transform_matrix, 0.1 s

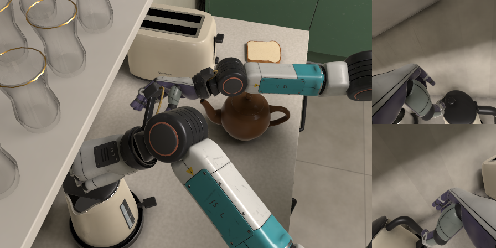R 708 -65 1093, 47 79 -40, 86 -51 0, 60, tips 15 10 121, 21 85 123, 4 85 123, -12 85 120, -28 87 105. L 719 181 1235, 34 -21 -92, -84 -51 -20, 25, tips 15 -17 122, 15 -79 123, 6 -36 87, -9 -32 78, -18 -32 70. Camera 462 499 1846, 15 -58 -80, -97 -25 0
right matrix: 0.208 0.860 0.466 0.708 0.346 -0.511 0.787 -0.065 0.915 -0.003 -0.404 1.093; gripper: 0.060; thumb: 0.015 0.010 0.121; index: 0.021 0.085 0.123; middle: 0.004 0.085 0.123; ring: -0.012 0.085 0.120; little: -0.028 0.087 0.105
left matrix: 0.421 -0.839 0.344 0.719 -0.838 -0.505 -0.207 0.181 0.348 -0.201 -0.916 1.235; gripper: 0.025; thumb: 0.015 -0.017 0.122; index: 0.015 -0.079 0.123; middle: 0.006 -0.036 0.087; ring: -0.009 -0.032 0.078; little: -0.018 -0.032 0.070

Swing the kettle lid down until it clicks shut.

right matrix: 0.207 0.860 0.466 0.708 0.346 -0.511 0.787 -0.066 0.915 -0.002 -0.403 1.093; index: 0.021 0.084 0.123; middle: 0.004 0.084 0.123; little: -0.028 0.086 0.106
left thumb: 0.015 -0.016 0.122; middle: 0.006 -0.036 0.086; ring: -0.009 -0.031 0.077; little: -0.018 -0.032 0.071
